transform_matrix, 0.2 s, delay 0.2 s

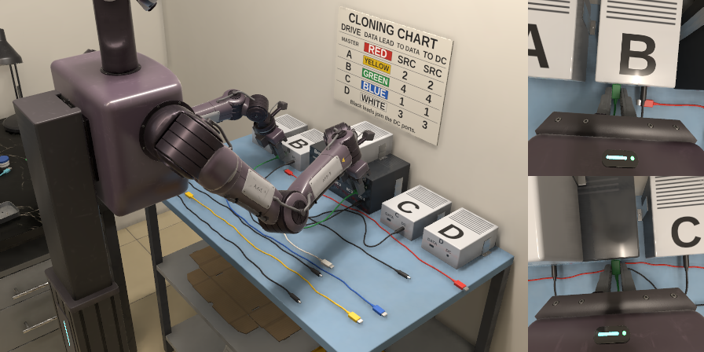R 674 -92 84, 41 0 -91, 0 -100 0, 16. L 674 269 38, 41 0 -91, 0 -100 0, 15. Base. Camera -399 -1091 995, 51 69 -52, 80 -60 -1
right matrix: 0.911 0.003 0.413 0.674 0.004 -1.000 -0.001 -0.092 0.413 0.002 -0.911 0.084; gripper: 0.016
left matrix: 0.911 -0.002 0.413 0.674 -0.003 -1.000 0.001 0.269 0.413 -0.002 -0.911 0.038; gripper: 0.015
base: 0.000 0.000 0.000

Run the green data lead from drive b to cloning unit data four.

right matrix: 0.907 0.004 0.421 0.674 0.004 -1.000 0.001 -0.092 0.421 0.001 -0.907 0.083; gripper: 0.030
left matrix: 0.908 -0.003 0.419 0.674 -0.003 -1.000 -0.001 0.269 0.419 -0.001 -0.908 0.038; gripper: 0.030
